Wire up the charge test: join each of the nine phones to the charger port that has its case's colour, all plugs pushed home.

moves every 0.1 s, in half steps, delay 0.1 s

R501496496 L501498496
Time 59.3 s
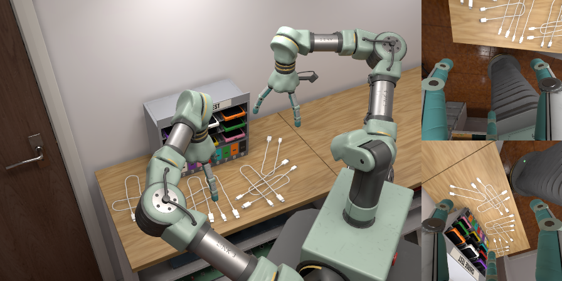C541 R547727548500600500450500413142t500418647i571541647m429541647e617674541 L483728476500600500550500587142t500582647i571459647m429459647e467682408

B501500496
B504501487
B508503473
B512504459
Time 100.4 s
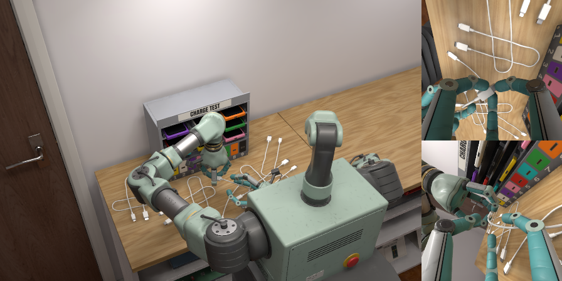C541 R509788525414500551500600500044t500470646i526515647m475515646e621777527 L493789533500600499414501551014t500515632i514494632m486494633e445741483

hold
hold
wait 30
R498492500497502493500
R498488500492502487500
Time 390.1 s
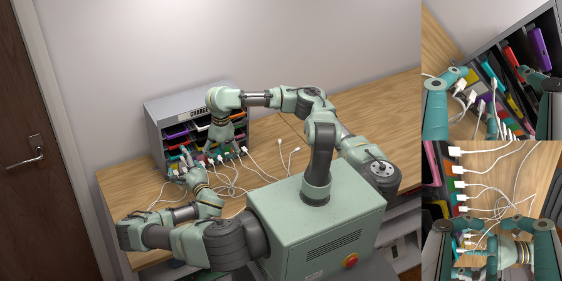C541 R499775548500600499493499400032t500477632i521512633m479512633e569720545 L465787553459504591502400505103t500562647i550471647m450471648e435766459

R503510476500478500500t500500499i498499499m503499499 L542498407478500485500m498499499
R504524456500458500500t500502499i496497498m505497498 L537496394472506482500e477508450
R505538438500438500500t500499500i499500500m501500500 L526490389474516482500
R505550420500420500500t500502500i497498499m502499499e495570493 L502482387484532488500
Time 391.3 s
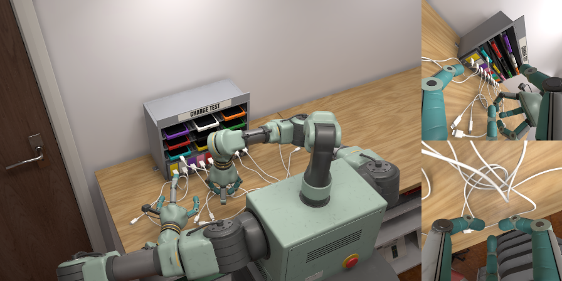C541 R500796517501600500587499451027t500478632i518511633m481511633e566744540 L462779508510505599499400505110t500563647i554469647m446469646e412743409

R504536442500440502500 L494496475
R504522460500460502500
R503510478500478500500
L504496499502500500500
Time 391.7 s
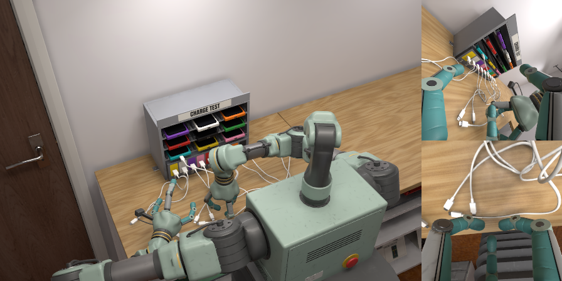C541 R500801508500600500598500481027t500478632i518511633m481511633e564753536 L461778504518501598500400501110t500563647i554469647m446469646e412740401

hold
hold
hold
R508518499500496502500t500504500i496498500m504498500
R512536502500494502500t500502500i498499499m502499499
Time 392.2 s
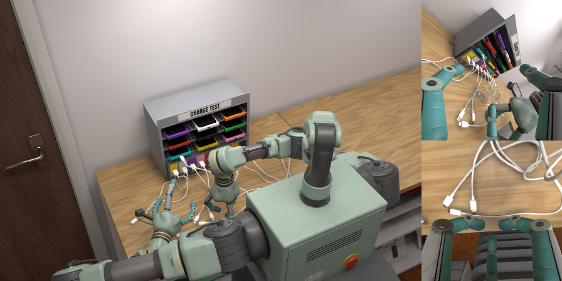C541 R500802507501600500599499483027t500478632i518511633m481511633e563753536 L461778503518500598500400500110t500563647i554469647m446469646e412740401

R516550502498494502500t500504498i495497497m505497497
R514548502t500499500i500499500m501500500
R510540501t500501499i497498499m503498499 L502496500
R506530499t500501501i499500501m501499501
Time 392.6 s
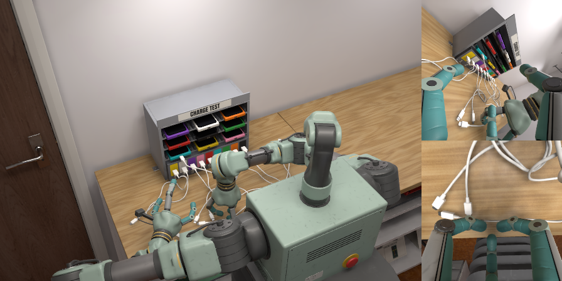C541 R502808508500600499599500486020t500482631i515509631m485509631e566760534 L461778504518500598500400500110t500563647i554469647m446469646e412740401

R502518498t500501500i499500500m501499500
R502510500t500503499i497498498m503498498
R502504500t500500501i500500501m500500501
Rt500502500i497498499m503499499
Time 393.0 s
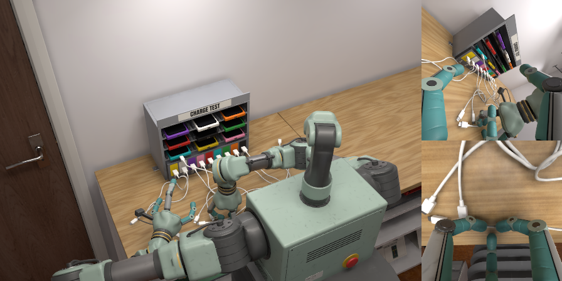C541 R502812508500600499599500486017t500482631i514509631m486508631e567763533 L461778504518500598500400500110t500563647i554469647m446469646e412740401

Rt500504499i495497498m504498498
Rt500504498i494496497m506497496
Rm504497497
Rt500502500i498499500m502499500
